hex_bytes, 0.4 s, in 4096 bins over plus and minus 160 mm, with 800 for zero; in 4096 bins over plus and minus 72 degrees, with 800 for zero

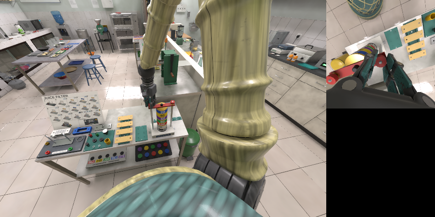R -85 477 538, 0 100 -1, -88 1 47, 25. Base. Head -41 44. Camera 802, 0 70 72, 100 0 0

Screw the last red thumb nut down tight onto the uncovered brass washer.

8007FF8018037FFAE5FFC800800800800800
